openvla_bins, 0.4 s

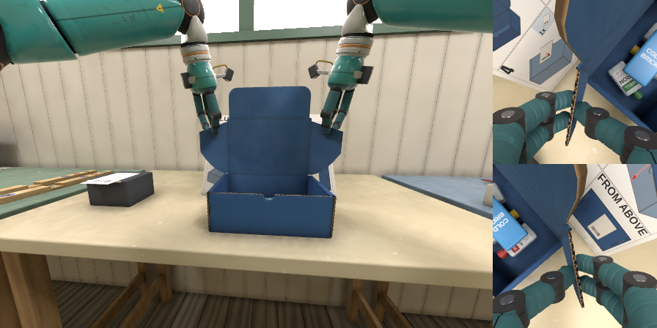R 197 -87 414, -9 88 47, 68 -29 68, 0, tips 0 -6 145, 12 6 146, -12 9 147. L -84 -91 441, 15 88 45, 52 32 -79, 0, tips 0 6 145, 12 -7 146, -12 -9 147. Base. Camera 997, 0 -98 -17

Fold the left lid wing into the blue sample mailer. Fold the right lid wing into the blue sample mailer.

121 130 121 126 177 143 0 128 128 128 128 128 128 128 128 128 133 130 120 124 78 114 0 128 128 128 128 128 128 128 128 128 128 128 128
